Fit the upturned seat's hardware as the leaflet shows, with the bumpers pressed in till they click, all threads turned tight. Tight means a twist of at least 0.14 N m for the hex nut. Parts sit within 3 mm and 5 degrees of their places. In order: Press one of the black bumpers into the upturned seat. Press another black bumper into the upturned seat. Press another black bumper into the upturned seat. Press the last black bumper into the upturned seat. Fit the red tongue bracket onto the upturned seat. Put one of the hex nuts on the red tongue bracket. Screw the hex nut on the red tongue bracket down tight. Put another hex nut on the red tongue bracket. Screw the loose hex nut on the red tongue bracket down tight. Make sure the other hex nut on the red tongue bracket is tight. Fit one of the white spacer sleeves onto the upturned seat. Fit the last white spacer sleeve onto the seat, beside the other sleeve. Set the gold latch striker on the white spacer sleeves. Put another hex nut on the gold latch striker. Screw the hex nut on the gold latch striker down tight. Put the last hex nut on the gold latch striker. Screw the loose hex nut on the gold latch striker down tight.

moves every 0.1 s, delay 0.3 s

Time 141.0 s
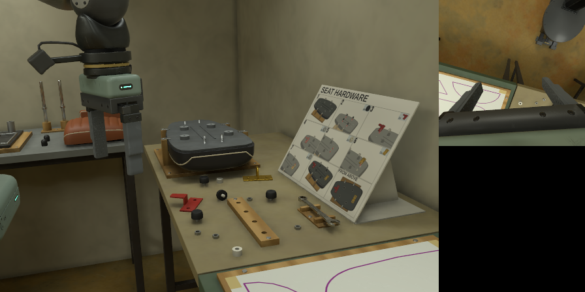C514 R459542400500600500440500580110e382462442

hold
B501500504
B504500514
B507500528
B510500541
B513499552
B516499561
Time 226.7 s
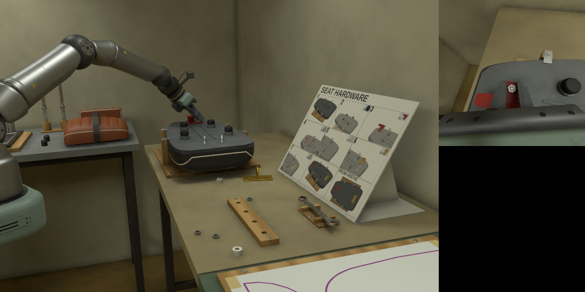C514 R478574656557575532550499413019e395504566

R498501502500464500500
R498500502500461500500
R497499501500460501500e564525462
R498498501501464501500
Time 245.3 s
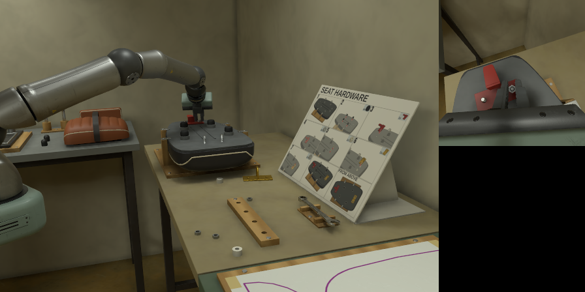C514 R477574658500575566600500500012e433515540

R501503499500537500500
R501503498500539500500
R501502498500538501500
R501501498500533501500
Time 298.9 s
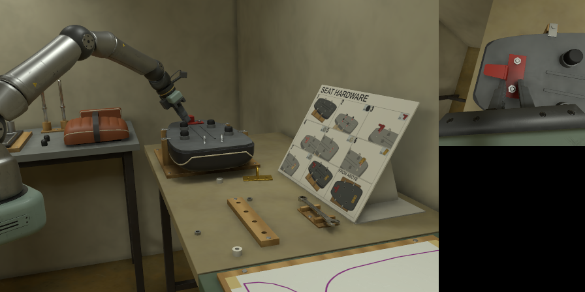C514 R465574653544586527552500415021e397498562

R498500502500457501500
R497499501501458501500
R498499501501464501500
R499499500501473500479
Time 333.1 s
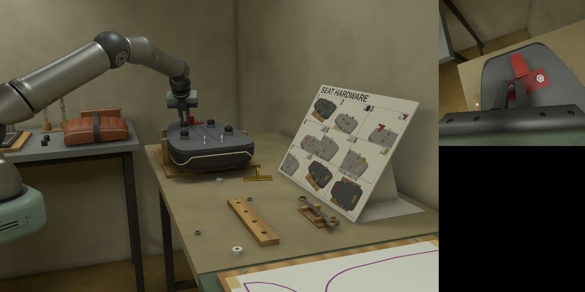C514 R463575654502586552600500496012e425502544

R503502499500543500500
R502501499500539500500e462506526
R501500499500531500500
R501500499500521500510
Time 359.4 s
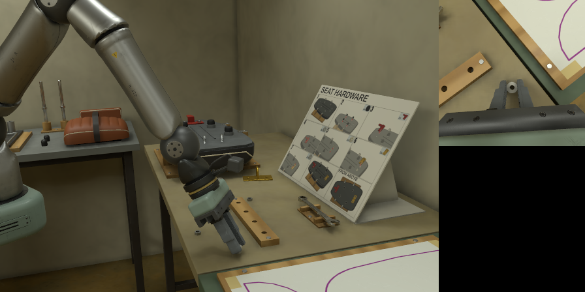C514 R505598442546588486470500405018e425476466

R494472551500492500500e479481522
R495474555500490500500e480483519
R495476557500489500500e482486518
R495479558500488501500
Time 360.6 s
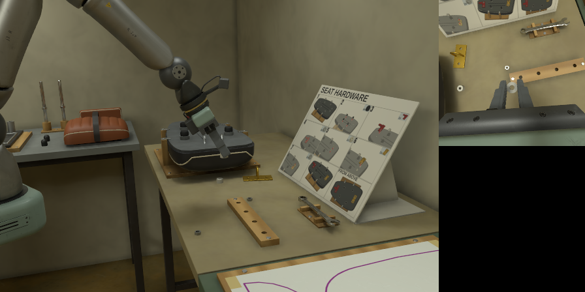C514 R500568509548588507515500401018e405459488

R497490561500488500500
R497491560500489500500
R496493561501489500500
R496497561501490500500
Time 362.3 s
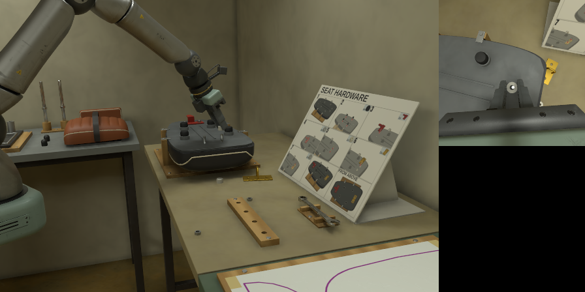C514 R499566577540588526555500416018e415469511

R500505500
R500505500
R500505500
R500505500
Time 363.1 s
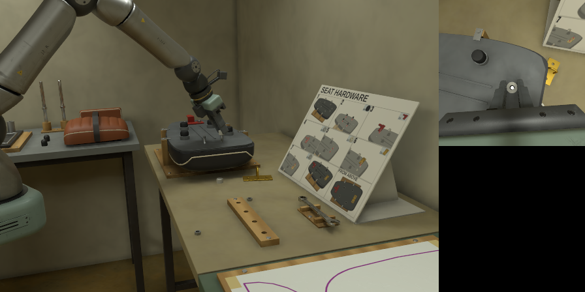C514 R499570577541587527555500416018e416470512

R500505500
R500505500
R500505500
R500505500
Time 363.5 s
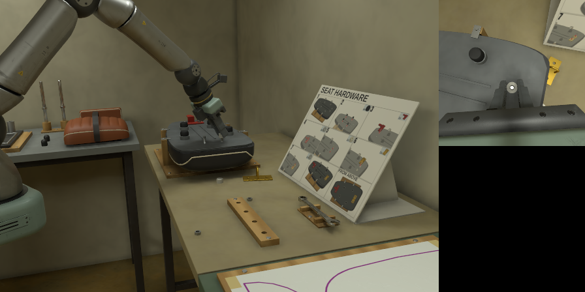C514 R499572577541587527555500416018e417471513

R500505500
R500504500
R500503500
R500502500
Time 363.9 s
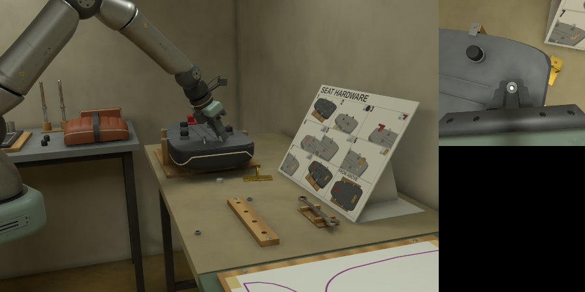C514 R499575577541587527555500416018e418472514

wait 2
R500500500
R500500500500500500515
hold
R500499500
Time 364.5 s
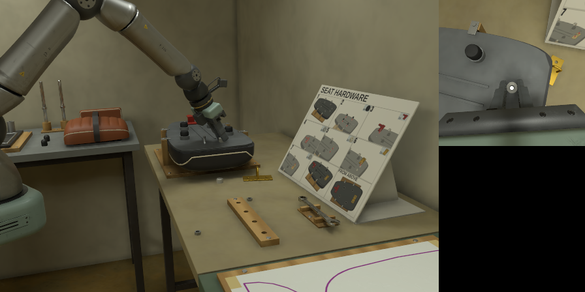C514 R499576577541587527555500416018e418472514

hold
hold
hold
R499493496
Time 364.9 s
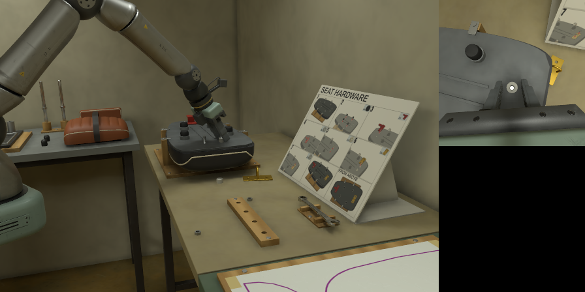C514 R499575577541587527555500416033e418472514

R497487490500498500500
R497486478500491501500
R498490467499484501500
R498494460500479500500
R497498461500475500500
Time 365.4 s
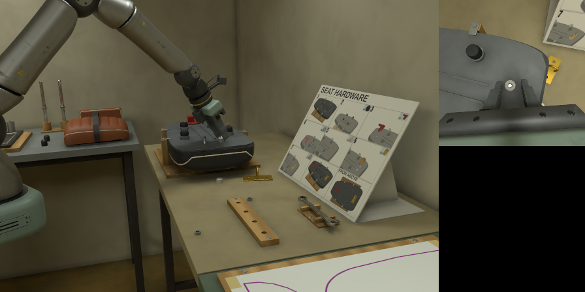C514 R498572575541587527556500417033e417470511

R498504461500473501500
R498510463500472501500
R498521469500471500500
R499532477500472500500
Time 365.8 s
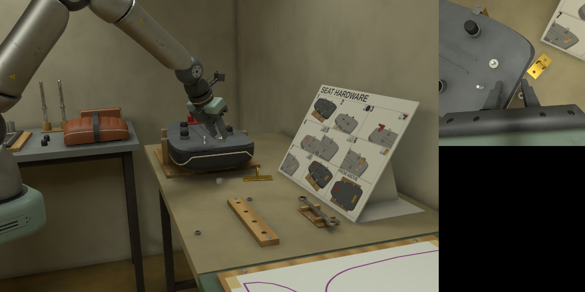C514 R497570559531588537578499438033e421469488

R499538491500477501500
R498537503500483501500
R499529509499490500500
R500518507
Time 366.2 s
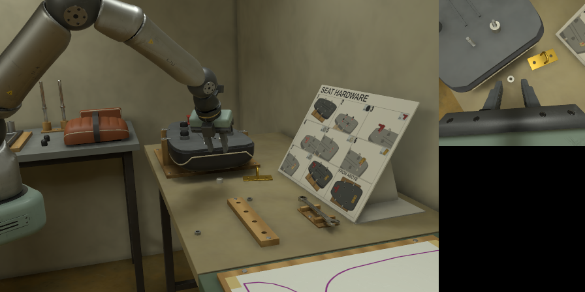C514 R495578545512588546597500476033e431482465

R500508504
R500503501
hold
hold
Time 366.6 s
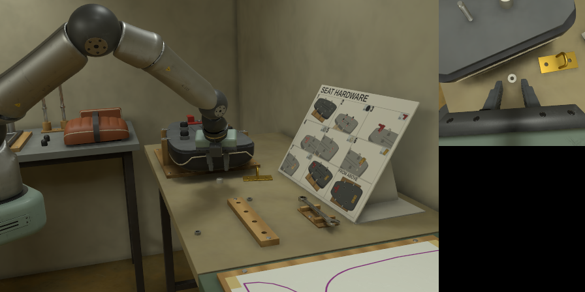C514 R495591547503588547600500493033e439492465

R500507504
R501515508
R501518509
R500516507
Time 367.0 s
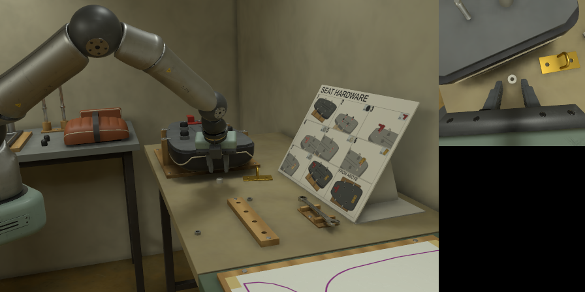C514 R495592547504588547600500492033e439493465

R499511506
R500507504
hold
hold
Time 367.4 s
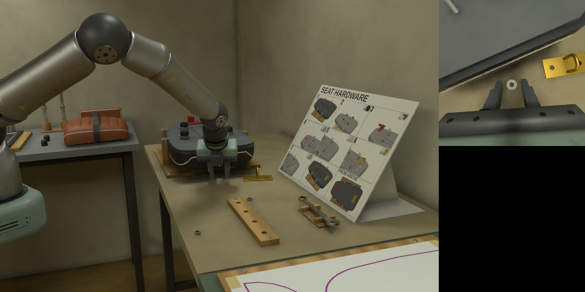C514 R495599551503588547600500493033e442497468

R500500500500500500467
hold
hold
hold
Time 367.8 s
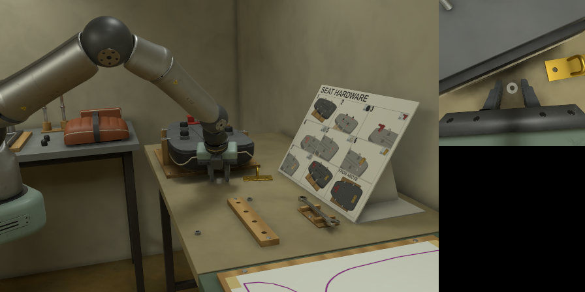C514 R495601552504588547600500492033e443498469

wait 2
R500492496
R500483491500501500500
R499471487500506500500
R498461486500511500500
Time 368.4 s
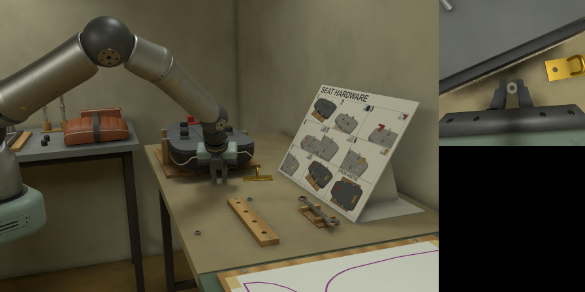C514 R495600552503588547600500492019e443498469

R496452489500516500500
R495448496500520500500
R491451511500522500500
R488459526500523500500
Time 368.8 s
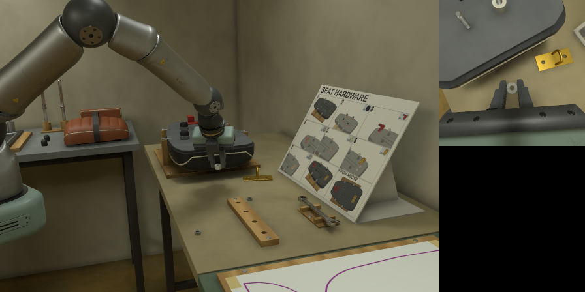C514 R495586546510588546598500480019e436488466

R487471539500523500500
R486482546500521500500
R487493544500517500500
R490502537500512500500
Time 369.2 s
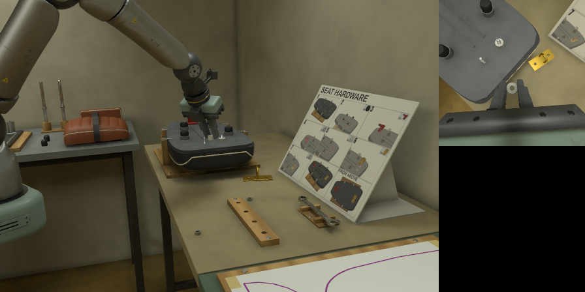C514 R491566553525588540585500448019e419468477

R494508524500506500500
R497510512500502500500
R499506504
hold
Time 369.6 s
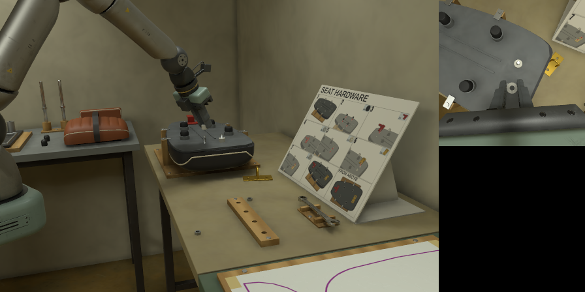C514 R486564571533588534572500430019e411463498

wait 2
R500502500
R500504500500501500500
R499505501
R499505501
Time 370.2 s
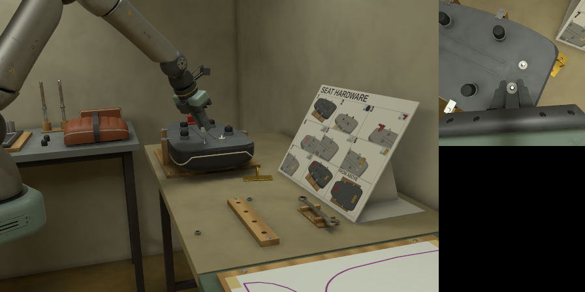C514 R486566573533588533571500429019e412464501

R500505499
R500505499
R500505500
R500505500
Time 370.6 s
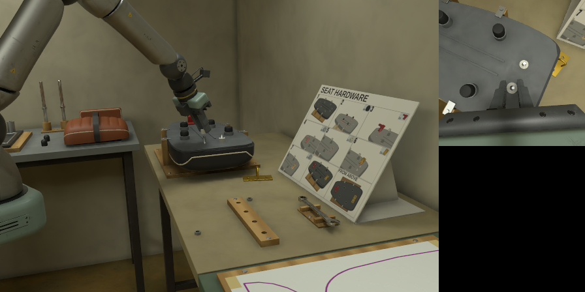C514 R485568574534588533570500429019e412464502

R500505500
R500505500
R500505500
R500505500
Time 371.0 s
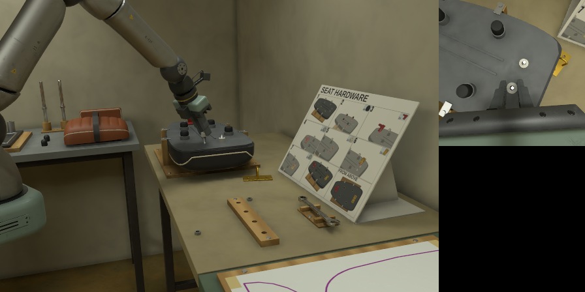C514 R486570573534588533570500429019e413465503

R500505500
R500505500
R500505500
R500505500
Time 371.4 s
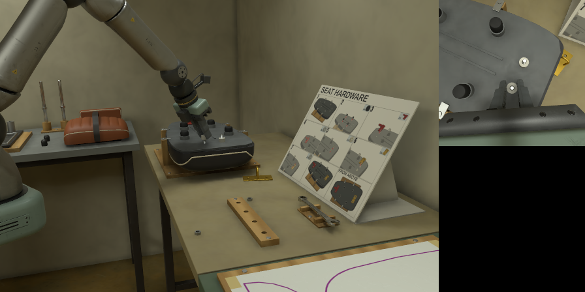C514 R486572573534588533570500429019e414466504

R500505500
R500504500
R500502500
hold
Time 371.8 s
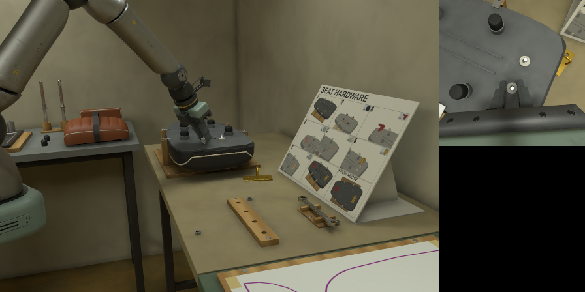C514 R486575573534588533570500429019e415467504

hold
R500501500500500500515
hold
hold
hold
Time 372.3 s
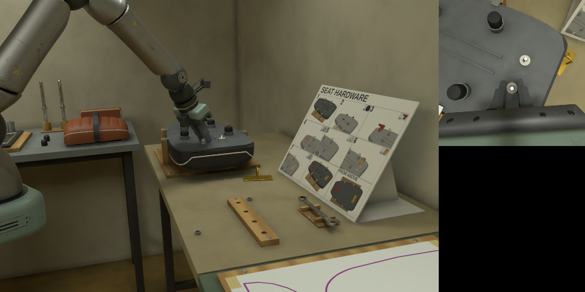C514 R486576573534588533570500429019e415467505

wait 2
R500491497
R503483493499499500500
R514483483496495501500
R527488475494491502492
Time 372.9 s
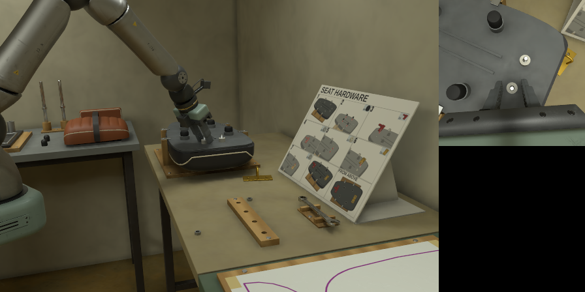C514 R486576573534588533570500429034e415467505

R537496469493485504500
R541502469494479506500
R543508471498475506500
R541512475503473504500e545549463
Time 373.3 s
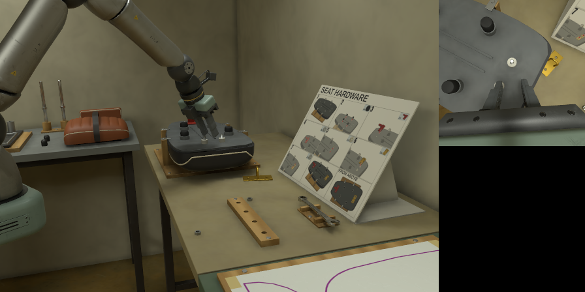C514 R492569566530590531575497434032e417467497

R539516480508472501500
R538521485511474498500
R531527494511479497500
R522530502509484496500
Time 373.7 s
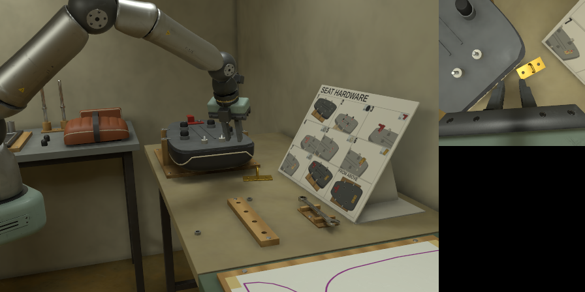C514 R509572553510593535594503466026e436484482

R511524506505491497500
R503516507
R500507505
hold
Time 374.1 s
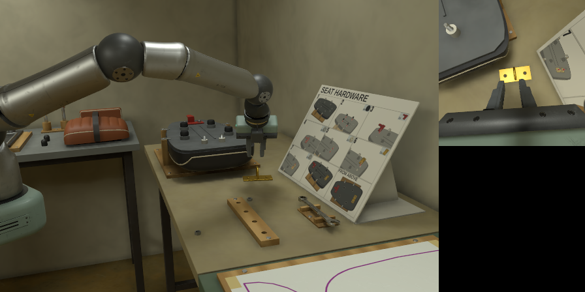C514 R523583549499586551600501499026e448508474

R500500500
hold
R500501501
R500507504
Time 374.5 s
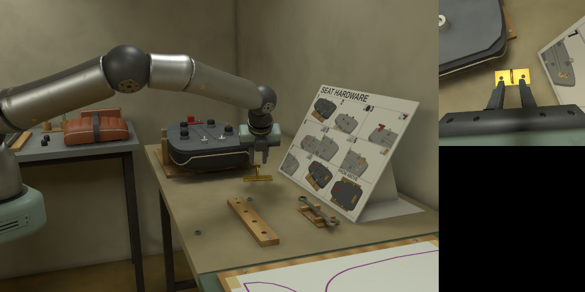C514 R524587551499586552600500501026e450512475

R500514508
R500517510
R499516510
R499512507
R500507504
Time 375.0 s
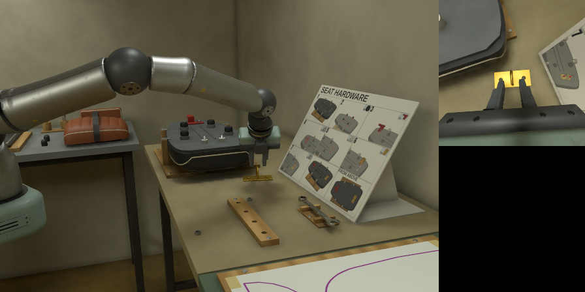C514 R524591552499586552600500501026e451514477

hold
hold
R500500500500500500474
hold
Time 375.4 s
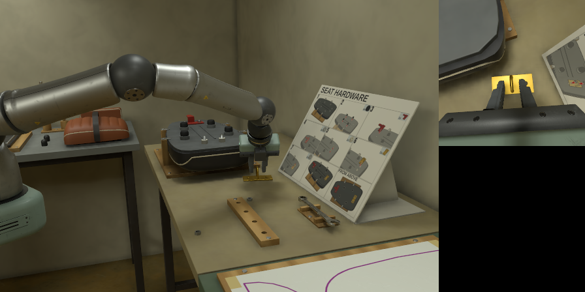C514 R524596556499586552600500501026e452517479

hold
hold
hold
hold
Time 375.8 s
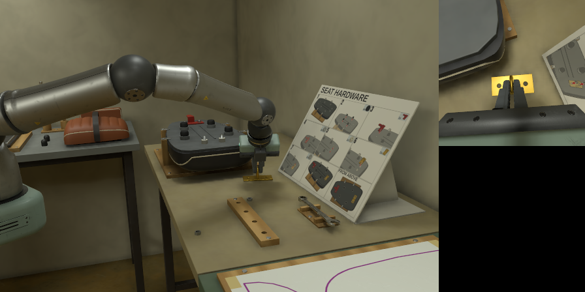C514 R524596556499586552600500501005e452517479

R500491495
R500481490500499500500
R498467484500498500500
R494457482500496500500
R487448487500494500500
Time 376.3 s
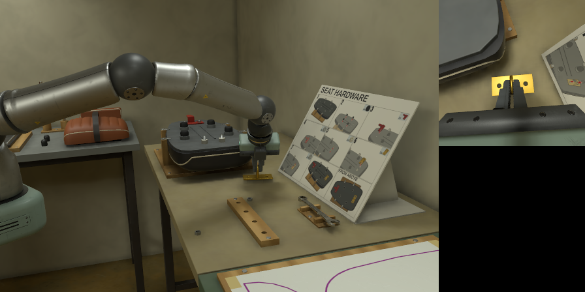C514 R524594554499586552600500501005e452516478

R478447496500493500500
R469454510500492500500e485471494
R462462523500492500500
R459475535500492501500
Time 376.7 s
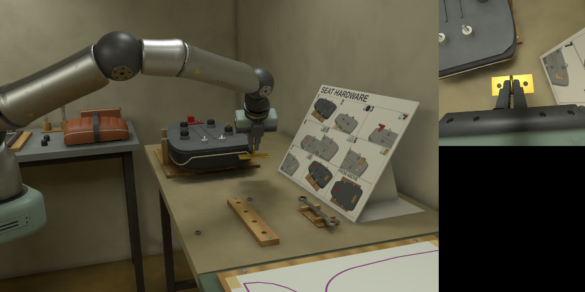C514 R519574548496586551600500508005e447505473

R458485540500493501500
R463495539501494500500
R469501533501495500500
R480507522
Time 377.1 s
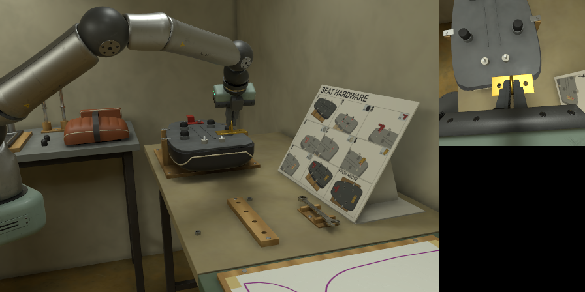C514 R503559561489586550598500520005e441493474

R491509512
R497505504
hold
hold
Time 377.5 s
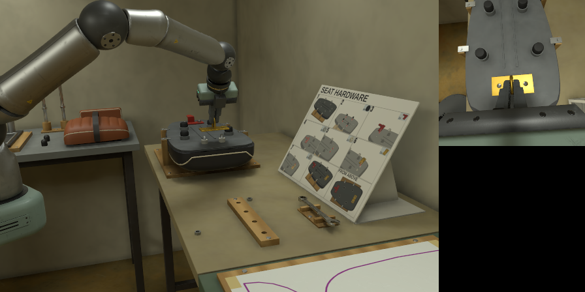C514 R492561573487586550597500526005e439489480

R500500500
hold
R500502499
R500504499
R500505499
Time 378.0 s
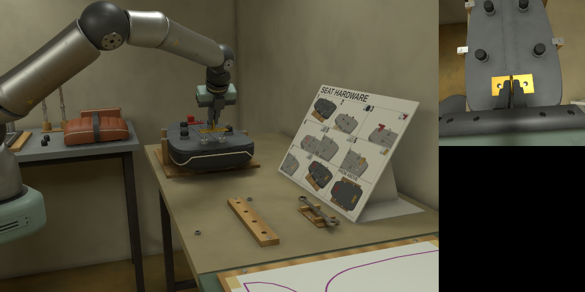C514 R491562574487585550597500526005e439490480

R500505499
R501505499
R501504500
R500504500
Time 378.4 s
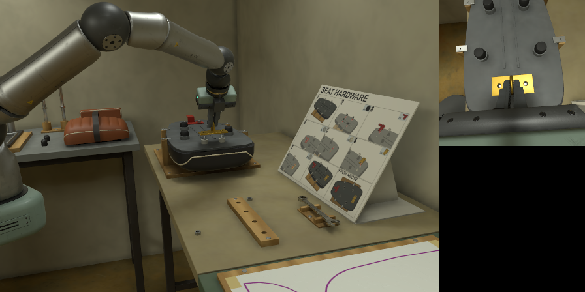C514 R491564574487585550597500526005e440490480

R500505500
R500505500
R500504500
R500504500
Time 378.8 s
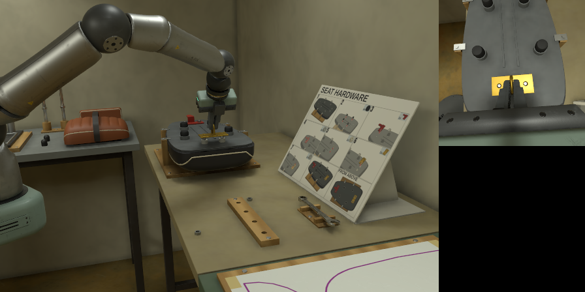C514 R491566574487585550597500526005e440491480

R500505500
hold
hold
R500501500499500500515
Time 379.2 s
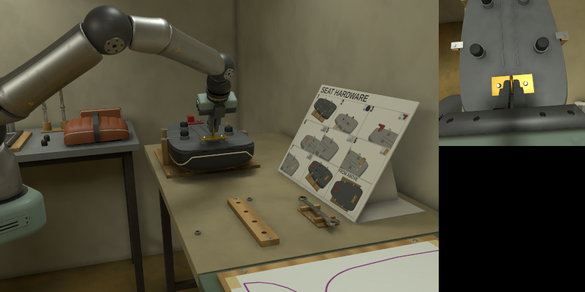C514 R491568574487585550597500526005e441492480

hold
hold
hold
hold
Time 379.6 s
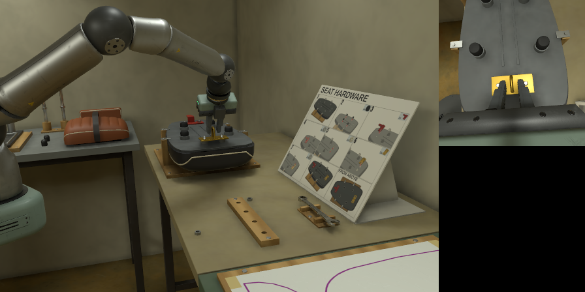C514 R491568574487586550597500526020e441492480

hold
R501492495500501500500
R503485488500504500500
R508489476500513500500
R512498466499522500505e483479477
R513504463499528500500
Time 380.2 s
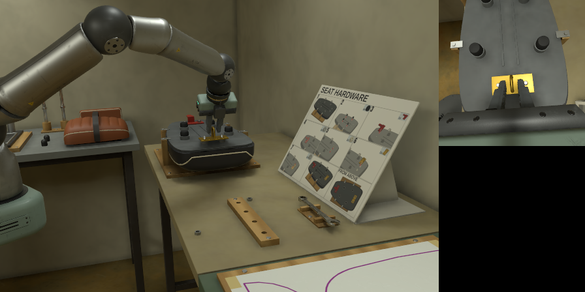C514 R492567573487586550597500525020e440491480

R513508465498531500503
R512510468498532500500
R512511469498531500500
R511511470498531500500
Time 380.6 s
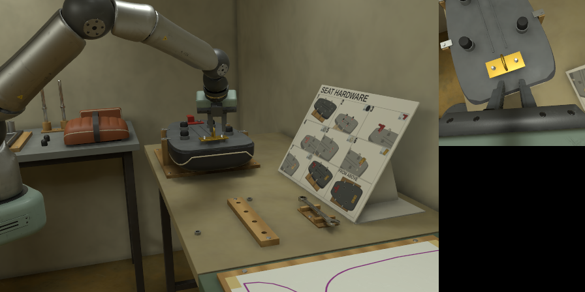C514 R496565560502586551600500495025e433482472

R511512472499532501500
R510512472499532501500
R510513471498531501500
R510514471498531501500
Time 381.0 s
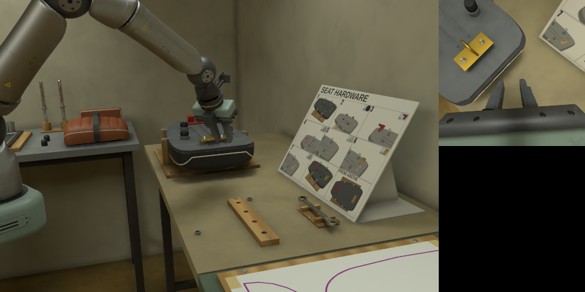C514 R500570545525588541586500448028e423472475

R510516470499532501500
R511517468499532501500
R511519467499531502500
R512523468499528502500
